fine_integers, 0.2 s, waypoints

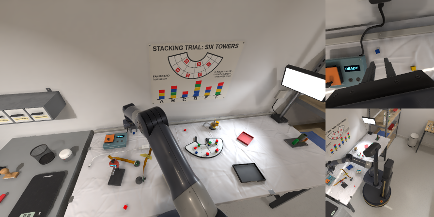R 674 265 69, 17 4 -98, 18 -98 -1, 28. Base. Head -8 38. Camera 28 143 758, 78 -11 -62, -14 -99 0
67414,26520,6859,-30959,-2816,-2716,2771,0,0,0,-1383,6621

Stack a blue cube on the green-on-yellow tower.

69544,27406,5953,-30951,-2207,-3289,2771,-2,27,1,-1383,6623
